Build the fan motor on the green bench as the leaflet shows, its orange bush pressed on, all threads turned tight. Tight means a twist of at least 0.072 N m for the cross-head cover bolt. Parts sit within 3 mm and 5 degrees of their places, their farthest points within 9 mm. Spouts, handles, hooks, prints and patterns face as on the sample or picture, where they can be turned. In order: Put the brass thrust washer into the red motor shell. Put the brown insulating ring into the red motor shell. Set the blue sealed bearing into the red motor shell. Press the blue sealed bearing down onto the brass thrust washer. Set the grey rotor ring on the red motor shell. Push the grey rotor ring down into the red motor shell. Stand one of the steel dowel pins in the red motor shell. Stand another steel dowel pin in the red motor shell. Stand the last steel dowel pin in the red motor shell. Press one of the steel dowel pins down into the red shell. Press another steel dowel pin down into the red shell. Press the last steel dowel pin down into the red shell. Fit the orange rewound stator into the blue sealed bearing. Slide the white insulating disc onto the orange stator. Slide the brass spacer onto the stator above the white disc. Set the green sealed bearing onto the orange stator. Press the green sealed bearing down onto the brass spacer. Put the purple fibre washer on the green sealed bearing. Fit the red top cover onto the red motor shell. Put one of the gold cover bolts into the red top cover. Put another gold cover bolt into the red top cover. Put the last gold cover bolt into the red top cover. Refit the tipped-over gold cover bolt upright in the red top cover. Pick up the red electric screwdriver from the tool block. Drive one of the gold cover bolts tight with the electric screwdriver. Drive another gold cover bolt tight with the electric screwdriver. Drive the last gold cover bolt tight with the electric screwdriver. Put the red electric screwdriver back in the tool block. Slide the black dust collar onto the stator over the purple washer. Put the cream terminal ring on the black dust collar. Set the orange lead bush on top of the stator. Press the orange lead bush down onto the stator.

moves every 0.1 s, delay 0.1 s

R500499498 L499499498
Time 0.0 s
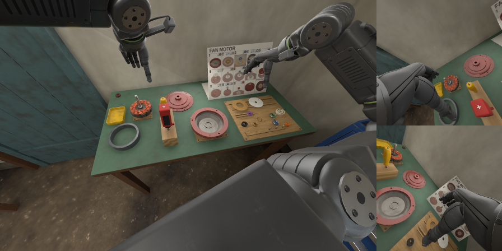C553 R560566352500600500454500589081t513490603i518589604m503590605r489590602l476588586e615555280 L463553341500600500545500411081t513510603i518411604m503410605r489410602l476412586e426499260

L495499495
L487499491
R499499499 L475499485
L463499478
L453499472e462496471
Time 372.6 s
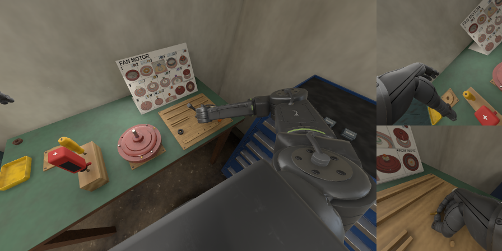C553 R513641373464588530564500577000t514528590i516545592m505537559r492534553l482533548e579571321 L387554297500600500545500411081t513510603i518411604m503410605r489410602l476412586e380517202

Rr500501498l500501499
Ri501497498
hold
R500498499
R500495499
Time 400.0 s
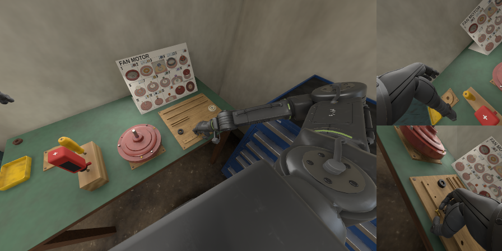C553 R514639334500600500415500552010t514523591i515555591m506536562r492534555l482533550e598558309 L387554297500600500545500411081t513510603i518411604m503410605r489410602l476412586e380517203

hold
hold
R501500499500498500500
R502500498500497500500
R502500498500496500500i500501501
R502500498500496500500
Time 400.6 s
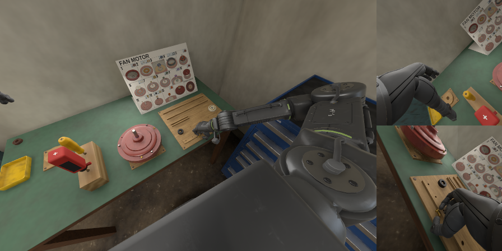C553 R514639333500600500414500551010t514523591i515555591m506536562r492534555l482533550e598558309 L387554297500600500545500411081t513510603i518411604m503410605r489410602l476412586e380517203

R502500498500496500500
R502500498500496500500
R502500498500495500500
R502500499500495500500
R502500498500496500500
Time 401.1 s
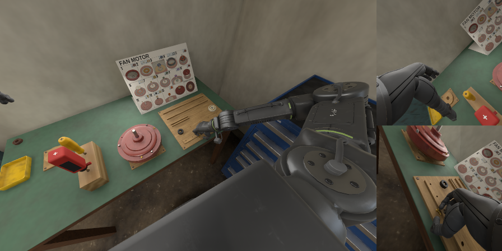C553 R515639333500600500411500545011t514523591i515556592m506536562r492534555l482533550e598557308 L387554297500600500545500411081t513510603i518411604m503410605r489410602l476412586e380517203

R502500498500496500500i499499501
R501500498500496500500
R501501498500496500500i500499500
R501501499500496500500
R502501498500495500500
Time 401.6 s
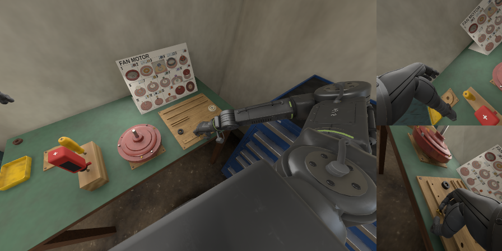C553 R515640333500600500408500540010t514523591i514555592m506536562r492534555l482533550e599557308 L387554297500600500545500411081t513510603i518411604m503410605r489410602l476412586e380517203

R502500498500495500500
R502500498500496500500
R501500499500496500500
R501500499500496500500
hold
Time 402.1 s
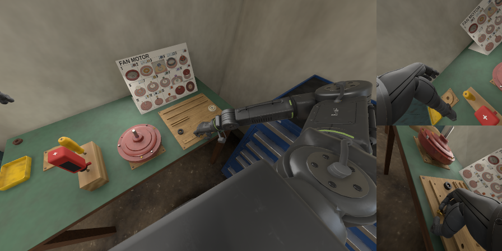C553 R516640332500600500406500534010t514523591i514555592m506536562r492534555l482533550e599556308 L387554297500600500545500411081t513510603i518411604m503410605r489410602l476412586e380517203

hold
hold
hold
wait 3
R501500499501497500500t500501500i500499500
R501500499500494500500t501503499i501497499m500500499r500500499l501500499
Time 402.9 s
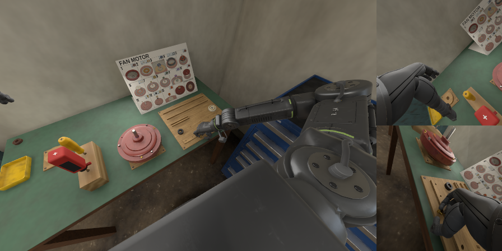C553 R516640332500600500405500532010t514523591i514555592m506536562r492534555l482533550e599556308 L387554297500600500545500411081t513510603i518411604m503410605r489410602l476412586e380517203

R500499500500492500500m500500497r500500498l501500498
R500499500500491500500t500503499i500497499r500500497
R500499501500491500500i500498499m500500497l500500498
R500499500500491500500t500498501i500500501m500500502r500500502l500500502e498500502
Rt500501500i500498500m500500502r500500502l500500501
